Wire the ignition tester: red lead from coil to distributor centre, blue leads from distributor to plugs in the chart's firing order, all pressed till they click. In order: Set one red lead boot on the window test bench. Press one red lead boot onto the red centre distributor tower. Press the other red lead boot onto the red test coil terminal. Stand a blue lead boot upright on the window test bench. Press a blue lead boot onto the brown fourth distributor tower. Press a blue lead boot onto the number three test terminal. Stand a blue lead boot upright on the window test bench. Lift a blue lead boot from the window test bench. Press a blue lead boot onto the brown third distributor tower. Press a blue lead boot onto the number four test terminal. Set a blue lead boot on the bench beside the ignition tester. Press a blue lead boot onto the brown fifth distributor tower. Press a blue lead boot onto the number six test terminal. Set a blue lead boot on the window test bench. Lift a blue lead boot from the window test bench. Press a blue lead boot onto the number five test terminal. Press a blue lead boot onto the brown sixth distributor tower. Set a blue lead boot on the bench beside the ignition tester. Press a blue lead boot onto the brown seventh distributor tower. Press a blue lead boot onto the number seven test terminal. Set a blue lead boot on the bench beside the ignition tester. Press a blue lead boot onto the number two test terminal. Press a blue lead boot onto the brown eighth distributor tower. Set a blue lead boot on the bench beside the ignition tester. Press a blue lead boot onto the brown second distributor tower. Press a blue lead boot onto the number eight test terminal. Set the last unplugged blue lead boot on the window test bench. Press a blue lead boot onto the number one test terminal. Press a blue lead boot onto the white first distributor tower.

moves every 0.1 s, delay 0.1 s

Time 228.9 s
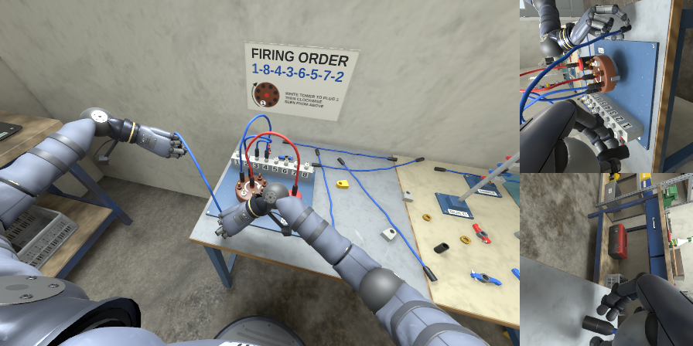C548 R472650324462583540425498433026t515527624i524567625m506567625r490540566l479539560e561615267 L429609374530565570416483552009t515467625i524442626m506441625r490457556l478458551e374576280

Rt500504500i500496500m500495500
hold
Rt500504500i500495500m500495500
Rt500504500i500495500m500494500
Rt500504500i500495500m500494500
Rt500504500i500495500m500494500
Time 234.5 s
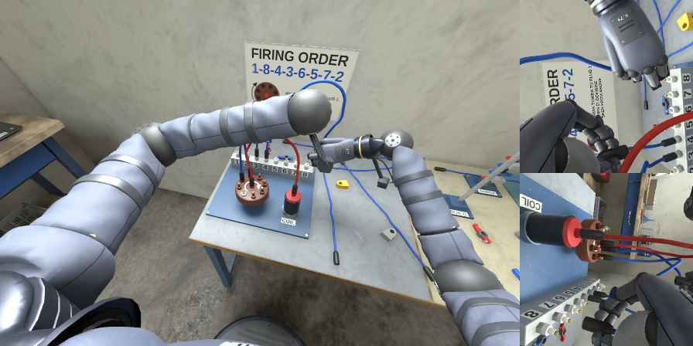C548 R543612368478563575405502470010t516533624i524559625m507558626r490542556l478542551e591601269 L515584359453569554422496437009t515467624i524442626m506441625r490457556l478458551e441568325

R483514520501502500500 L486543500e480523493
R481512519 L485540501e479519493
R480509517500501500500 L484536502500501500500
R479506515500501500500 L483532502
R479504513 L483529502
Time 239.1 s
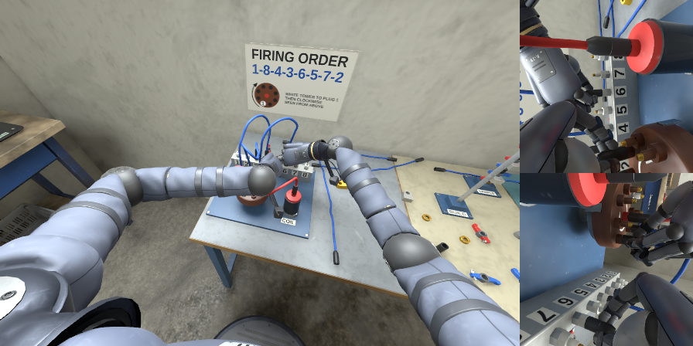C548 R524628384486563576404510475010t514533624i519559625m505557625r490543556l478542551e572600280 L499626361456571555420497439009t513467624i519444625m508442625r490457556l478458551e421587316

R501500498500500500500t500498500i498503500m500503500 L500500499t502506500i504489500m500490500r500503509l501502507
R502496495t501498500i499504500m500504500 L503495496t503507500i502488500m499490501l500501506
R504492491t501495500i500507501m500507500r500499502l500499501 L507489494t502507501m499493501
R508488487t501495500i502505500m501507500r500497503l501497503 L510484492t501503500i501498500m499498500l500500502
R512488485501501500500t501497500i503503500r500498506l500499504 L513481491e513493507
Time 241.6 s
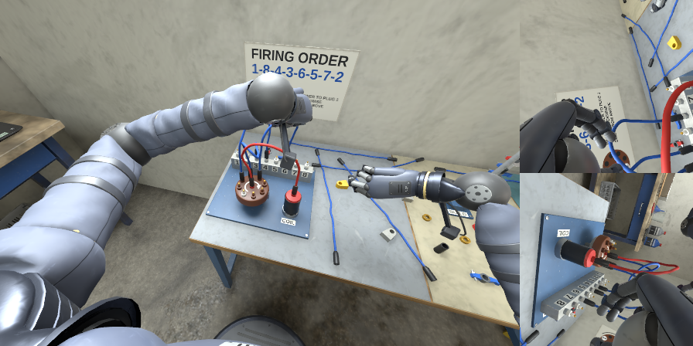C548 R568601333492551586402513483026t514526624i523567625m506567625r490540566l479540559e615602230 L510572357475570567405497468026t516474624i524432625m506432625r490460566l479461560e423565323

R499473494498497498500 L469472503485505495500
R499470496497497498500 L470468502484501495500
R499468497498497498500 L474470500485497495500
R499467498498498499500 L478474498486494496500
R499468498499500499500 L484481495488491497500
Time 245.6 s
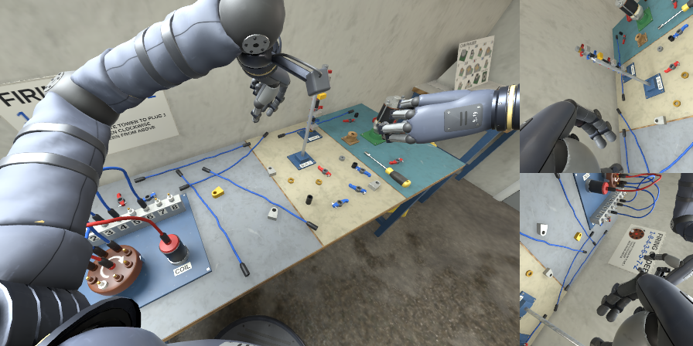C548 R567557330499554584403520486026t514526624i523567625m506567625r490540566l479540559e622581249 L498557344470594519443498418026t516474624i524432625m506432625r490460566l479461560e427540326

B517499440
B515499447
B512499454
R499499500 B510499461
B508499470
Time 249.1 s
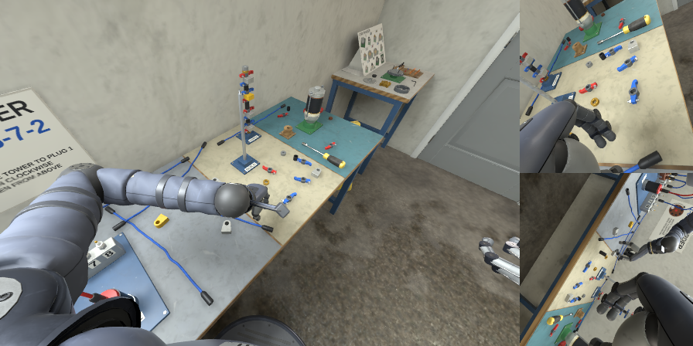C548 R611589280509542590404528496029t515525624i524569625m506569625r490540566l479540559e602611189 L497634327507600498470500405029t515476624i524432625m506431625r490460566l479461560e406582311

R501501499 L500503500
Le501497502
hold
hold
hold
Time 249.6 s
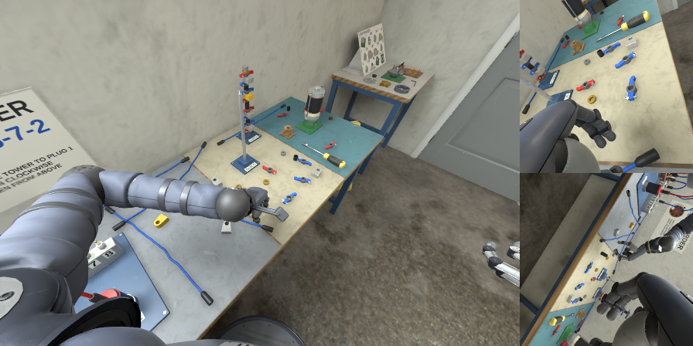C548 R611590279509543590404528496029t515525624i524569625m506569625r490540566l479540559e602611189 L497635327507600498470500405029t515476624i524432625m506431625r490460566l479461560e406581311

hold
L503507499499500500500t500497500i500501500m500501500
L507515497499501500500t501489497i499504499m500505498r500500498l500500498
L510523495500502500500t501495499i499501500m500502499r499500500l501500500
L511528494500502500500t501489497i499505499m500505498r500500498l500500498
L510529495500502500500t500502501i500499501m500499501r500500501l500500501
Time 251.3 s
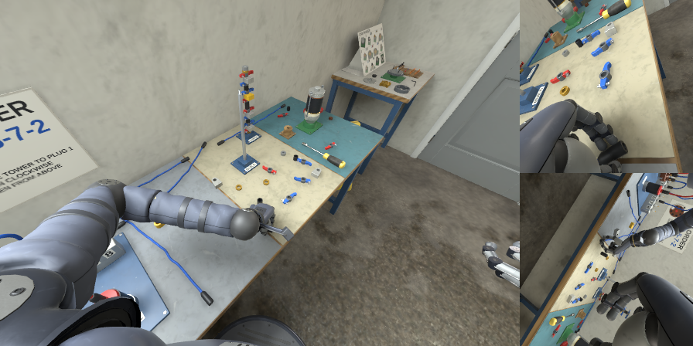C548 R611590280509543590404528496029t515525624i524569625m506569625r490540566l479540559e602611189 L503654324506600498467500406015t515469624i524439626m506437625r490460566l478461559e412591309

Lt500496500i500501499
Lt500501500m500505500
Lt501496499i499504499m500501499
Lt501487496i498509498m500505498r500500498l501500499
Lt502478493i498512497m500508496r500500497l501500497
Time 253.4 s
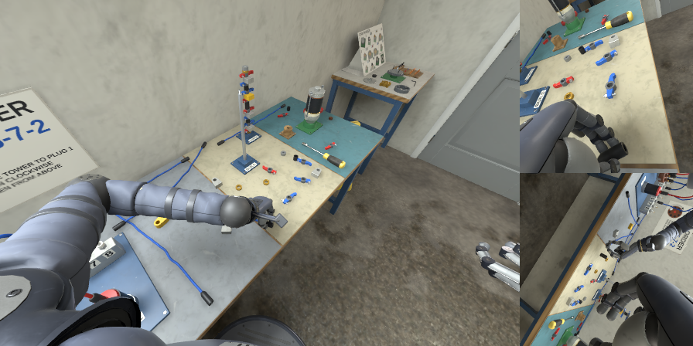C548 R610592281507544590404526495029t515525624i524569625m506569625r490540566l479540559e601612189 L503642324518598489465496406011t514467624i524442626m506440625r490458556l478458551e404585308

R497506502499499502500 L497468502492502489500e479478497
R497507503 L497464502491502487500e477478494
R497507503500499502500 L496463502490503487500e477479492
R497506502 L496464503490503487500e479478492
R498505502499499501500 L497465503490503487500
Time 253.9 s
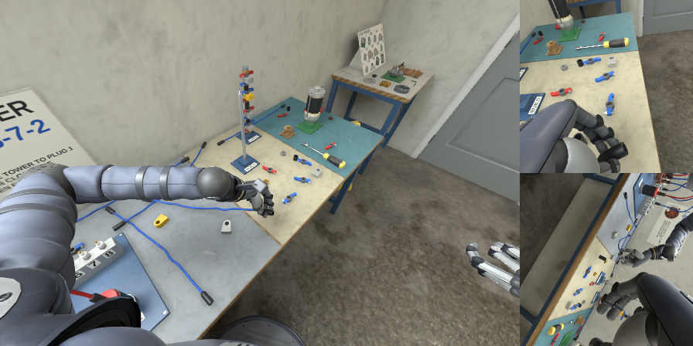C548 R609596282504545589403523493029t515525624i524569625m506569625r490540566l479540559e600613190 L502623325538588472459489409011t514467624i524442626m506440625r490458556l478458551e393573305

R498505502499499501500 L497465503491503488500
R498504502499499501500 L496464502491504489500
R498504501 L496462502491504489500
R498504501499500501500 L497461502491504490500
R498505501499499502500 L497459502491504491500
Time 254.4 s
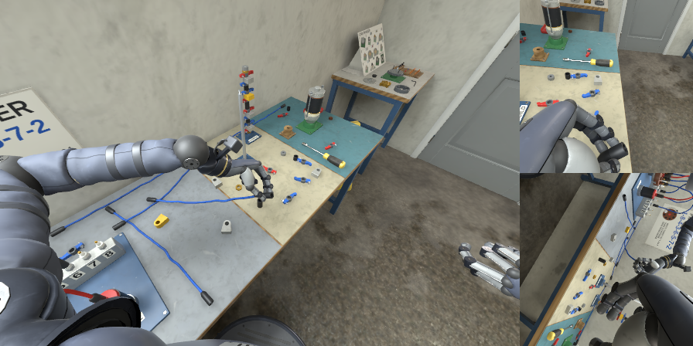C548 R607598283502546589403521491029t515525624i524569625m506569625r490540566l479540559e599613190 L500603325552573455451483415011t514467624i524442626m506440625r490458556l478458551e386565302

R499505502 L497457503492505491500
R499504502 L497455502492505492500
R498504502500500501500 L497454502492505493500
R498504501 L497453502493505494500t504478492i497515494r500499500
R498504501499499501500 L498453502493505495500e502488505
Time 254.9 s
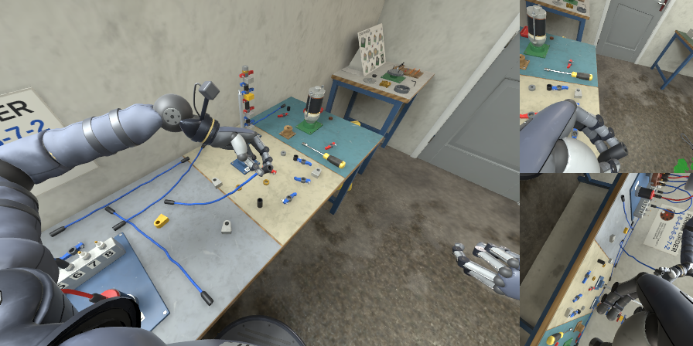C548 R606601284500547588402519490029t515525624i524569625m506569625r490540566l479540559e599614190 L499575326557557440440479423011t514467624i524442626m506440625r490457556l478458551e385561302

R499504501499499501500 L498453502494504495500e504488506
R499504502 L498453502495504496500
R498504501500500501500 L498455501495505497500
R498503501500499501500 L498456501495505497500
R499503501499499501500 L498459501496504498500
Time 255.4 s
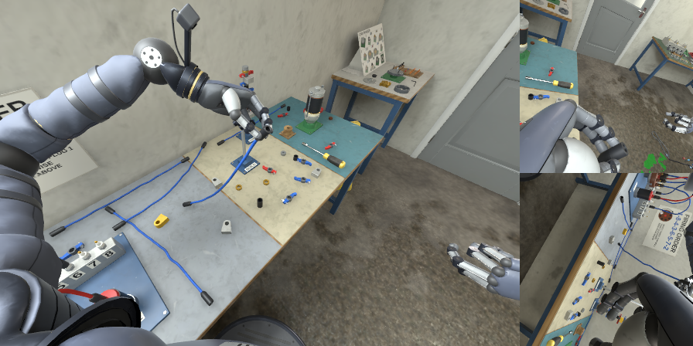C548 R606603284498547588402517489029t515525624i524569625m506569625r490540566l479540559e598614190 L498553327555548432433477430011t514467624i525442626m506440625r490457556l478458551e389555306

R499503501 L499462501498503499500
R499503501500500501500 L500464501498503499500
R499503501 L501465501498504498500e512485508
R499503502500499501500 L502467500499504498500e512487509
R498504502499499501500 L503469499500504498500t505478492m500508497e513490509
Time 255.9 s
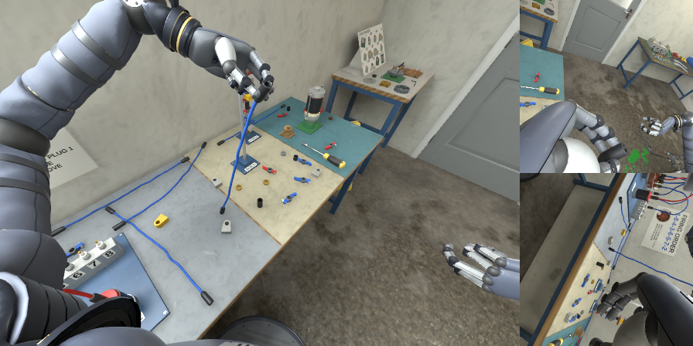C548 R605605285496548588402515487029t515525624i524569625m506569625r490540566l479540559e598615191 L498532327551544426427476435011t514467624i525442626m506440625r490457556l478458551e395549311

R498505501499499501500 L506472498501504497500e514490509
R498505501 L508475498501504496500e513491508
R498504502500499501500 L510478497502504495500e512493507
R498505502499499502500 L512482496503504493500
R498505502 L515486495503505492500
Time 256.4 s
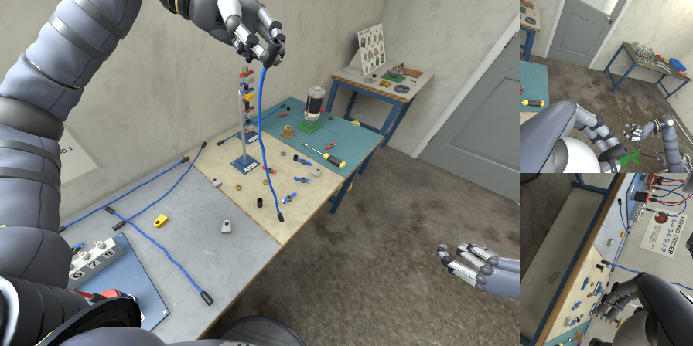C548 R604607286494549587402513486029t515525624i524569625m506569625r490540566l479540559e597615191 L502520325550542424421484440011t515467624i525442626m506440625r490457556l478458551e402544315

R498506502499499501500 L517489494503505492500
R497507502499499502500 L519492493503504491500
R497506502 L520496492504504490500
R497506502500499502500 L521499492504505489500
R497506503 L522502492503505489500
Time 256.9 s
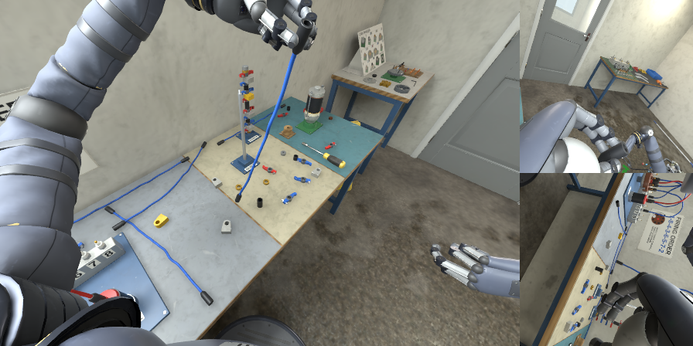C548 R602610287491550586402510484029t515525624i524569625m506569625r490540566l479540559e597616192 L512516322549539422415502447011t515467624i525442626m506440625r490457556l478458551e410548320

R498507503499499502500 L522503492502504489500
R498507502 L522504492502504489500
R497506502499499501500 L522504492502504488500i496516494e515516505
R497506502499499501500 L522504492501504488500
R498506502500499502500 L522505492500504488500
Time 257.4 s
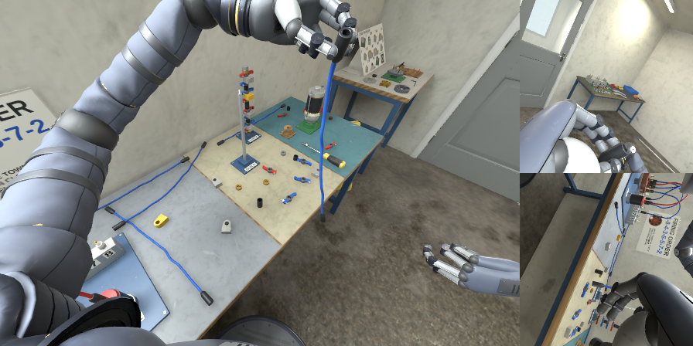C548 R601615289488551585402507482029t515525624i524569625m506569625r490540566l479540559e596617193 L526518317551530419414524455011t515467624i524442626m506440625r490457556l478458551e418557323

R498506503500499502500 L522504493499504488500
R497506503499499502500 L522502493498504489500
R497506503 L522500493498505489500
R497507502499499501500 L522498492497506489500
R497507502499499502500 L521495493495506489500
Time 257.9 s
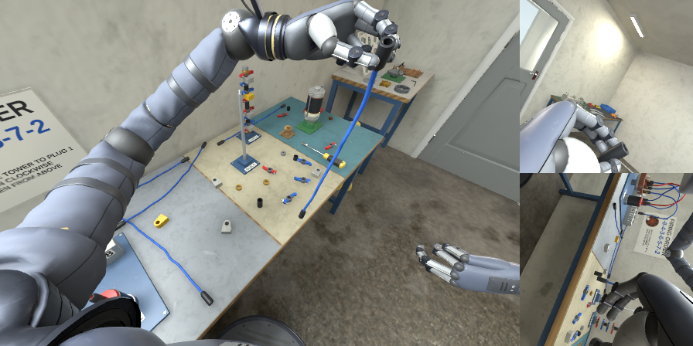C548 R599618290486552584402504481029t515525624i524569625m506569625r490540566l479540559e595618194 L536518313548517414416539461011t515467624i524442626m506441625r490457556l478458551e433568324

R498506502499499502500 L519494494495505491500
R498506502500499502500 L516494495496504492500e524510499
R497505502500499501500 L513493495496504493500e521506499
R497504502500499501500 L511493496496504494500
R498503501 L509493496496504495500
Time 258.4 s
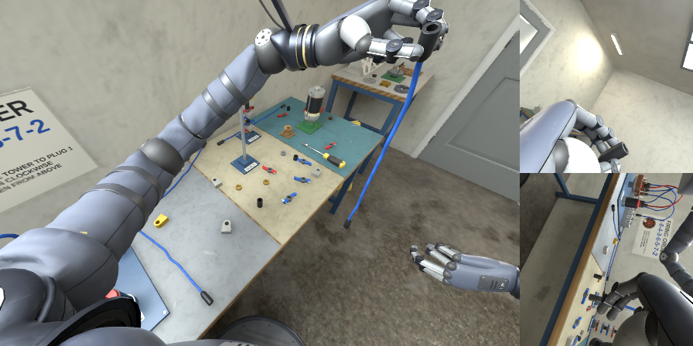C548 R598621291482552584402501479029t515525624i524569625m506569625r490540566l479540559e595618195 L545514310541503409420548465011t515467624i524442626m506441625r490457556l478458551e446574323

R499503501499500501500 L508494497496503497500
R499502501 L505493498497502498500
R500501500 L503495499498501498500
hold
R499500500
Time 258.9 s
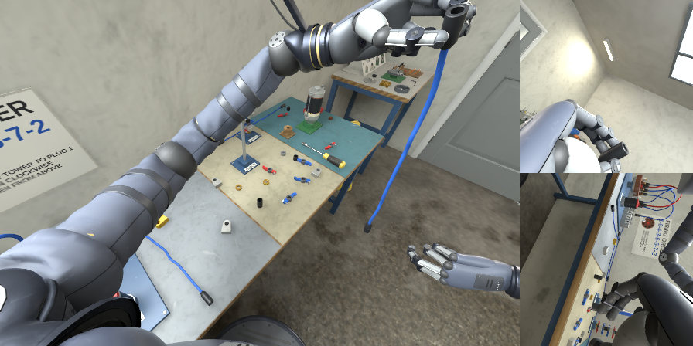C548 R598622292482552583402500479029t515525624i524569625m506569625r490540566l479540559e594619195 L547511309538497408420550466011t515467624i524442626m506441625r490457556l478458551e451575323

hold
hold
R500500500 Li497517493m500506498
Le494492503
Le489485505
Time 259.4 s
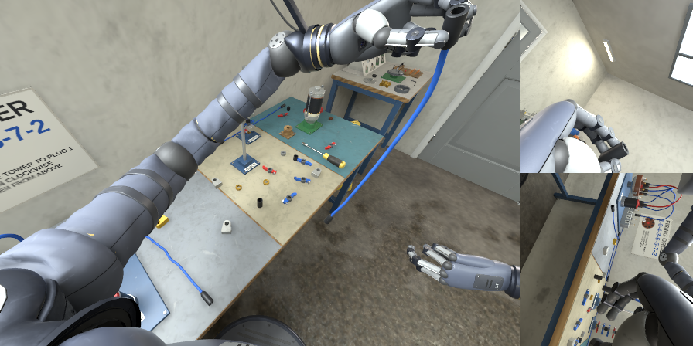C548 R597622292482552583402500479029t515525624i524569625m506569625r490540566l479540559e594619195 L547512309538498408420550466011t515467624i526442626m507440625r490457556l478458551e450574323

L499499500e488484505
Le493490503
hold
hold
hold
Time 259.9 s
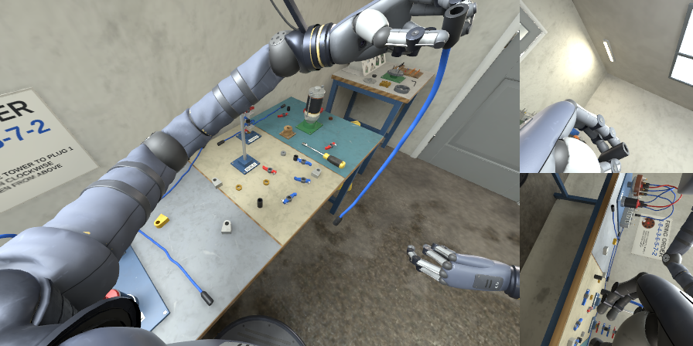C548 R597622292482552583402500479029t515525624i524569625m506569625r490540566l479540559e594619195 L547511309538498408420550466011t515467624i526443626m507440626r490457556l478458551e446570324

B499500501
B495500508
B489500519
R499499499 L498499499 B482499533
B475499544
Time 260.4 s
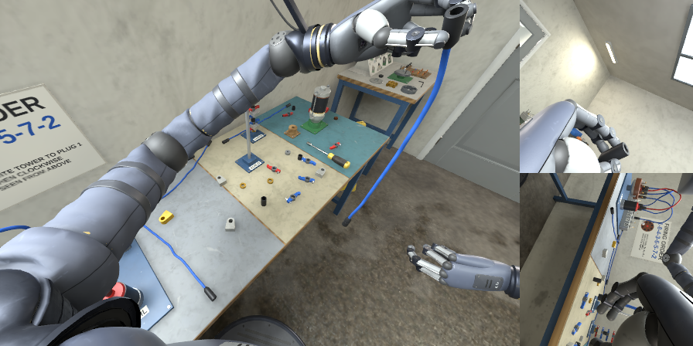C548 R597623292482552583402500479029t515525624i524569625m506569625r490540566l479540559e594619195 L547512309538498408420549466011t515467624i526443626m507440626r490457556l478458551e446570324

R498498499500499500500 L497499498501500500500 B468499553
L498499498 B463498560
R500500499 B460497569
R499500500 Lt505478492i494517492m499508496 B457497574
B455497575
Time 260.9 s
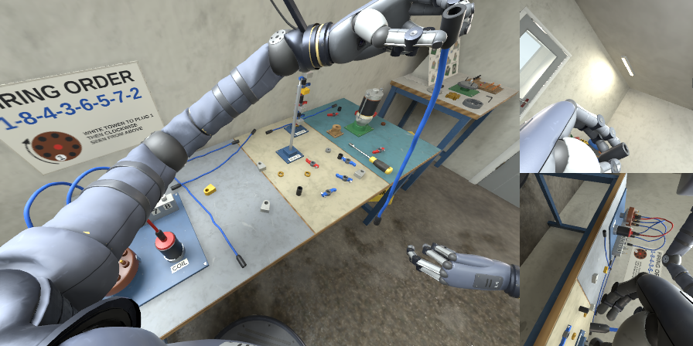C548 R597622292481552583402500478029t515525624i524569625m506569625r490540566l479540559e595619195 L547511309538498408420550466011t515467624i525443626m507440626r490457556l478458551e446569324

B454497577
Lm499505498 B455497577
B457497574
B459497569
B463497562
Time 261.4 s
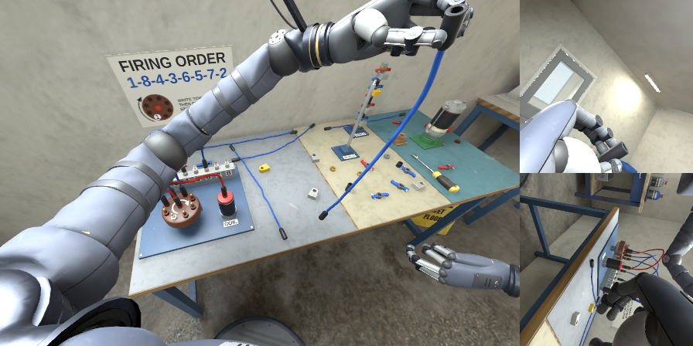C548 R597622292481552583402500478029t515525624i524569625m506569625r490540566l479540559e595619195 L547511309538498408420550466011t516468625i522442626m506442625r490457556l478458551e450569328

B468498553
B475498542
R502501500 B481499531
Lt503478492i498517493 B488499520
L502501501 B495499510
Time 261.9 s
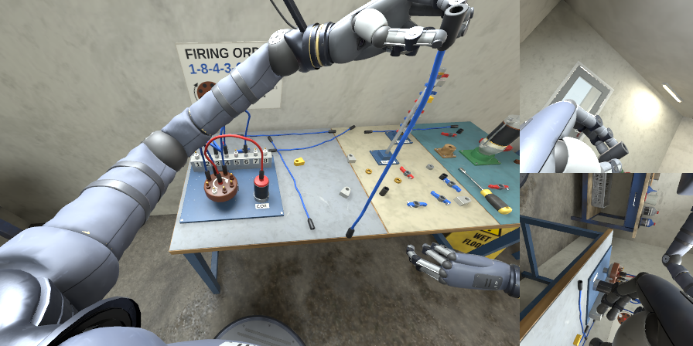C548 R597622292481552583402500478029t515525624i524569625m506569625r490540566l479540559e595619196 L547511309538498408420550466011t516468624i523442626m506442625r490457556l478458551e447569325

R501500500 B502499512
B509499526
B515500545
R498500503 B519500560
B521501567
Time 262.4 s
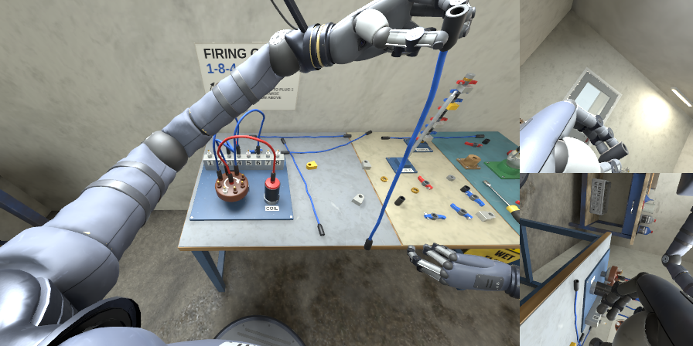C548 R597622292481552583402500478029t515525624i524569625m506569625r490540566l479540559e594619196 L547512309538498408420550466011t515468624i523442626m506441625r490457556l478458551e446569325

L497500502 B521501567
R499500500 B519501561
R500500499 L500499498 B515500547
B510500529
L501499497t502478492i497516493m500504499
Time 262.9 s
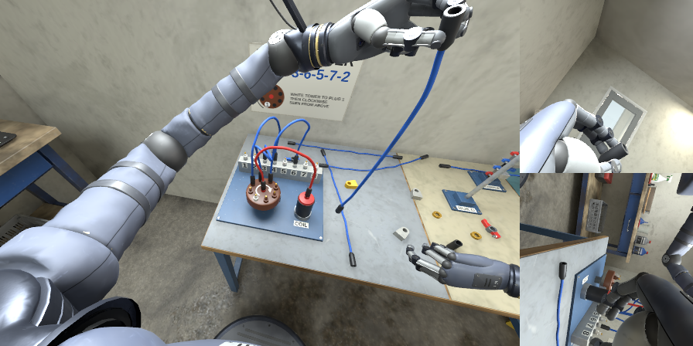C548 R597622292481553583402500478029t515525624i524569625m506569625r490540566l479540559e595618195 L547512309538498408420550466011t515468624i523442626m506441625r490457556l478458551e447569324

R501499497 L502499496
hold
hold
hold
hold
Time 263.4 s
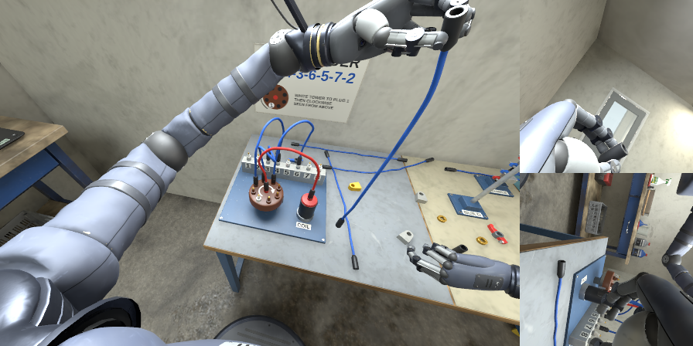C548 R597622292481552583402500478029t515525624i524569625m506569625r490540566l479540559e595618195 L547511309538498408420550466011t514468624i522442626m506441625r490457556l478458551e447569325

hold
R500500499
hold
hold
hold
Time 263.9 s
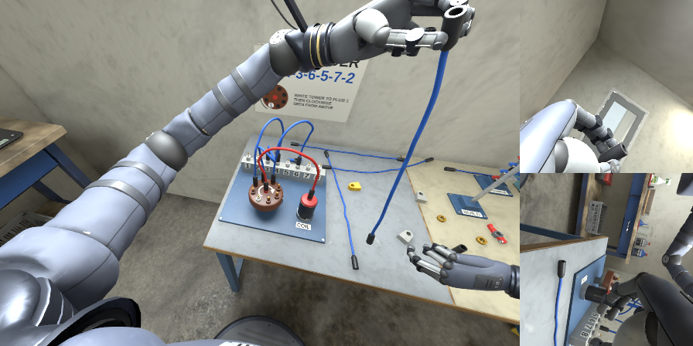C548 R597622292481552583402500478029t515525624i524569625m506569625r490540566l479540559e595619195 L547511309538498408420550466011t514468624i522442625m506441625r490457556l478458551e447569325

hold
hold
hold
R499499499500501499500t500491500i500509500m500508500 L504501501500499500500
R497498497501501498500t500483500i500517500m500517500 L508503503500498500500e508504499
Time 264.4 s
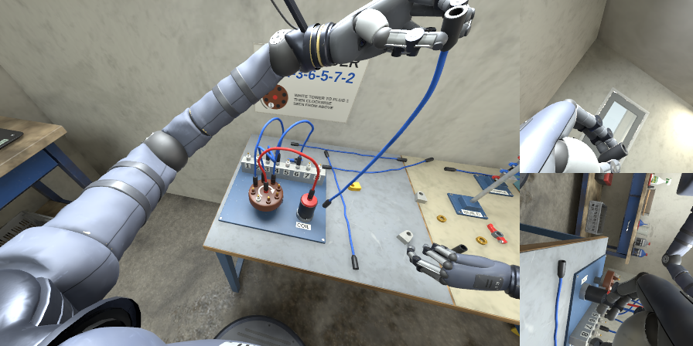C548 R597622292482552583402500478032t515523624i524570625m506571625r490540566l479540559e594619195 L547512309539498408420550465011t514468624i522442625m506441625r490457556l478458551e447569324

R496497495502502497500t500483500i500516500m500516500 L514504505500497500500e514508497
R495496494502502496500 L519505507500496500500
R494495492502503495500 L524506508500495500500
R493495491503503494500 L527508510500494500500
R492497491503504493500 L529512511500493500500
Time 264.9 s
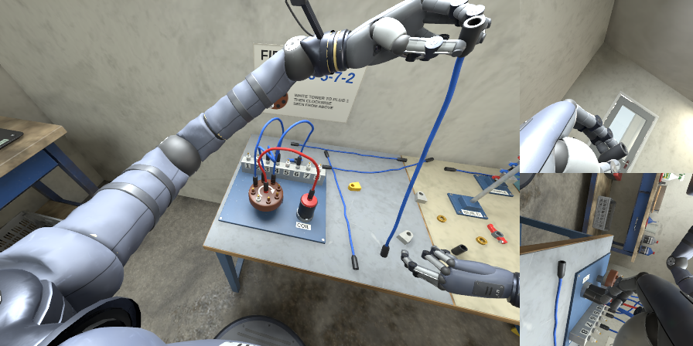C548 R595620288490550586402509483065t515507624i524586625m506586625r490540566l479540559e590619190 L559515313546498411423549459011t514468624i522442625m506441626r490457556l478458551e456572323

R491500490503504493500 L529515510500493500500
R491502491504504493500 L528518508500493500500i499515494m500506498
R491504492504504493500 L525519506501493500500
R491506495503504494500 L520518504501493500500
R493508498502503494500 L515517502500494500500e503507497
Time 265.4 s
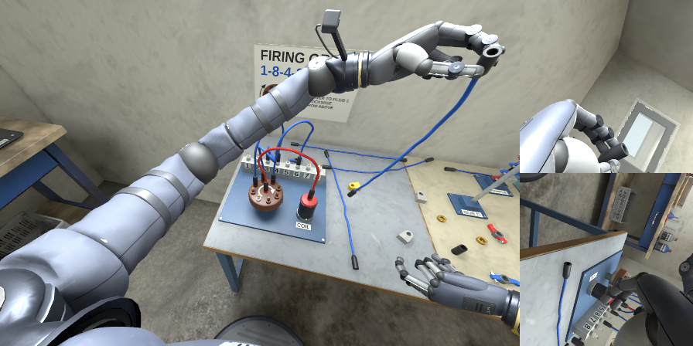C548 R590621284503545589403523492065t515506624i524586625m506586625r490540566l479540559e580620182 L573524318557499418429550451011t514468624i524443625m506441626r490457556l478458551e464575320

R494510502502502495500 L508516499500495500500
R495513505502502497500 L501515496500497500500
R496516507 L493515492500498500500
R497517510500500499500 L488514489
R498516513500500499500 L484511488
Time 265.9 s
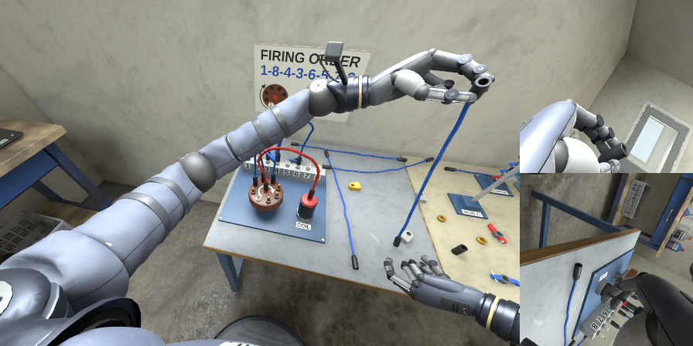C548 R588629288508543590404528495065t515506624i524586625m506586625r490540566l479540559e575622181 L572533314561499421432550447011t514468624i524443625m506440626r490457556l478458551e460581319

R498514514 L483508488
R498513515 L483506487
R499513515 L483505487
R499512514 L484505488t505479492i497514494m499507496
R499511512 L486505490
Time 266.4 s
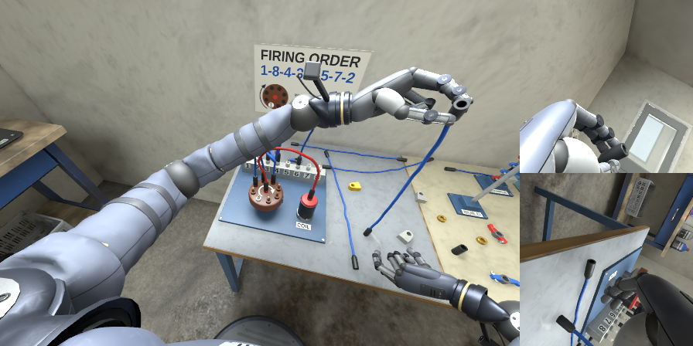C548 R588636295508543590404528495065t515506624i524586625m506586625r490540566l479540559e575625187 L564536308561499421432550446011t514468624i524443625m506440626r490457556l478458551e449586319

R499509510 L488504491
R499508509 L490504492
R499506508e497503508 L491503493m500505498
R499505506 L493502494
R500504504 L495502496
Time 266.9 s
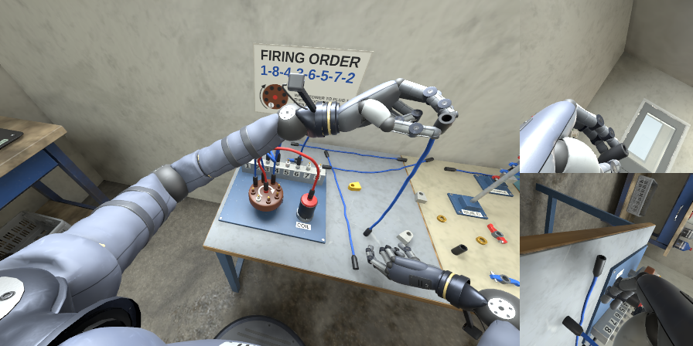C548 R587640300508543590404528495065t515506624i524586625m506586625r490540566l479540559e574626191 L559538304561499421432550447011t514468624i524443625m506441625r490457556l478458551e444588318

R500503503 L496502497
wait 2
R500500500
hold
R500501501t500506500i500496500m500496500
R500503504498500503500i500495500m500495500
R500506507495500507500t500506500m500495500
